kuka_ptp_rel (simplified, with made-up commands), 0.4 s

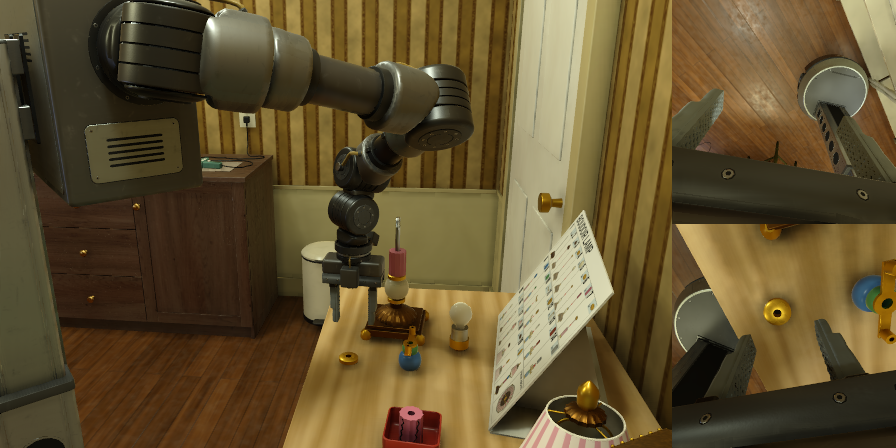R joints 79 12 -121 97 -58 -14 -47, 437 -118 857, 0 -1 -100, 65 -76 0, 58. L joints 1 133 3 127 -63 35 136, 332 477 1273, 0 0 -100, 0 -100 0, 110. Torso joints 869. Base. Camera -174 -912 1364, 56 77 -31, 81 -59 -1

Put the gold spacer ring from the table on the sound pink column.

R: PTP_REL {A1 -5.25, A2 -2.04, A3 -2.96, A4 -7.04, A5 4.98, A6 -1.30, A7 -4.17}
L: PTP_REL {A1 -0.06, A2 -0.09, A3 0.02, A4 0.19, A5 0.07, A6 -0.20, A7 0.19}
SET_torso({t1 1.3})
